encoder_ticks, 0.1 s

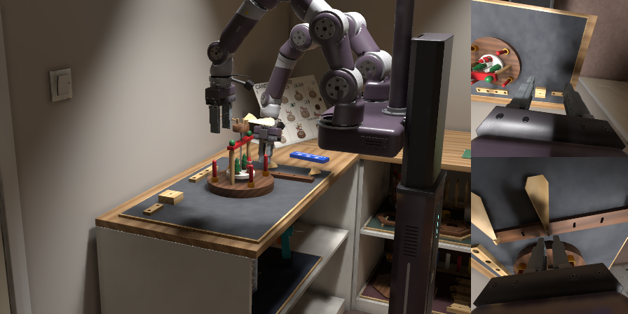R joints 9 38 54 65 30 29 -127, 448 -196 72, 0 24 -97, -100 -1 0, 17. L joints 5 15 19 107 0 38 -9, 417 219 292, 0 0 -100, 6 100 0, 57. Torso joints 777. Base. Camera -409 1840 728, 42 -87 -28, -90 -43 0
2151,2482,2658,2793,2392,2372,606,17,2105,2218,2269,3265,2053,2484,1949,57,777,0,0,2048

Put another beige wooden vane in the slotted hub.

2149,2508,2664,2773,2400,2357,597,17,2105,2217,2269,3265,2053,2484,1949,57,777,0,0,2048
